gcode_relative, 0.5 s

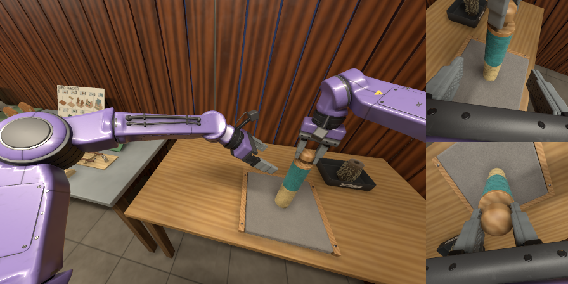R 509 -249 307, 0 0 -100, 38 92 0, 40. L 494 -122 301, 9 -84 -54, -99 -11 0, 94. Base. Camera 136 6 624, 79 11 -61, 13 -99 0

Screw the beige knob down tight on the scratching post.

T1 G91 G1 X0.0 Y0.0 Z0.0 A-0.1 B0.0 C-58.5 S0.9
T2 G91 G1 X0.0 Y0.0 Z0.0 A0.0 B0.0 C0.0 S94.0
